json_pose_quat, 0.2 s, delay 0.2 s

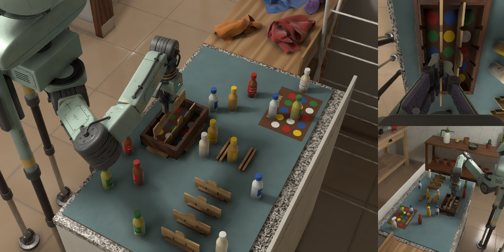R 487 171 119, 0 5 -100, 100 0 0, 3. Base. Camera 1096 -781 1273, -33 58 -74, 87 49 0
{"arm": {"position": [0.487, 0.171, 0.119], "rotation": [0.018, -0.709, -0.705, -0.017], "gripper": 0.003}, "base": [0.000, 0.000, 0.000]}

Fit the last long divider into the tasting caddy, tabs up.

{"arm": {"position": [0.487, 0.170, 0.100], "rotation": [0.013, -0.709, -0.705, -0.014], "gripper": 0.000}}
